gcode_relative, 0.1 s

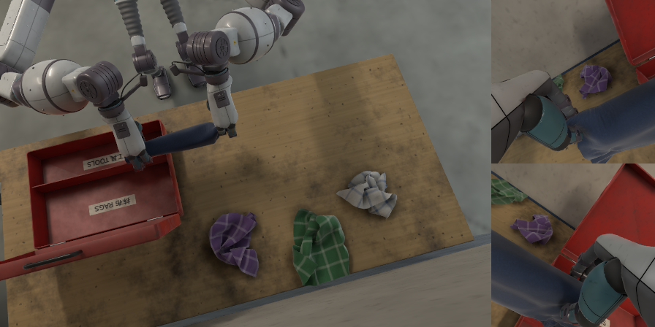R 843 -101 1011, 0 0 -100, 100 -5 0, 37, tips 20 23 153, 30 81 155, 6 81 155. L 850 147 1025, 1 0 -100, -100 -4 -1, 0, tips 23 -45 154, 31 -65 155, 8 -63 155. Base. Camera 1278 114 2020, -29 6 -96, 30 95 -4

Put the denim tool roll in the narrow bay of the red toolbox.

T1 G91 G1 X0.0 Y0.0 Z0.0 A0.0 B0.0 C0.0 S22.5
M100 (base) 0.0 -4.6 0.0
